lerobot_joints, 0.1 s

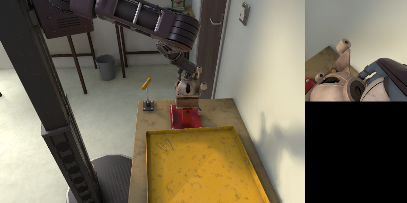R joints 69 32 -114 104 25 -76 118, 474 -109 229, -1 1 -100, 93 -37 -1, 33, tips 13 8 104, 14 70 105, 6 37 53, -8 35 48, -18 34 43. Torso joints 901. Base. Camera 53 -822 767, 26 74 -62, 93 -36 -4
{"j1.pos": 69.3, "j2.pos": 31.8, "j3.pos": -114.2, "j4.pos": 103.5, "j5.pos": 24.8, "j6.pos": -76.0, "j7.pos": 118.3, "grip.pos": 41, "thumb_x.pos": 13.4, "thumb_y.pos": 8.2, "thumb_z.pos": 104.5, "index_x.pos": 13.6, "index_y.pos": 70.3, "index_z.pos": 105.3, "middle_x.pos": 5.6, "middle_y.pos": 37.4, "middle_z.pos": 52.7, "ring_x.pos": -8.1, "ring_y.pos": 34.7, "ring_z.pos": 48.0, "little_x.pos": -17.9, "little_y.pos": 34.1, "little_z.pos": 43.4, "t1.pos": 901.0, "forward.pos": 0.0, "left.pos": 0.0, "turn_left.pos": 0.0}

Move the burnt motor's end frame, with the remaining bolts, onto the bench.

{"j1.pos": 74.7, "j2.pos": 32.3, "j3.pos": -116.7, "j4.pos": 107.9, "j5.pos": 28.2, "j6.pos": -77.6, "j7.pos": 120.0, "grip.pos": 22, "thumb_x.pos": 14.9, "thumb_y.pos": 37.3, "thumb_z.pos": 98.5, "index_x.pos": 15.5, "index_y.pos": 43.6, "index_z.pos": 99.8, "middle_x.pos": 5.6, "middle_y.pos": 37.5, "middle_z.pos": 52.5, "ring_x.pos": -9.0, "ring_y.pos": 35.6, "ring_z.pos": 47.2, "little_x.pos": -17.9, "little_y.pos": 34.9, "little_z.pos": 42.7, "t1.pos": 901.5, "forward.pos": 0.0, "left.pos": 0.2, "turn_left.pos": 0.0}
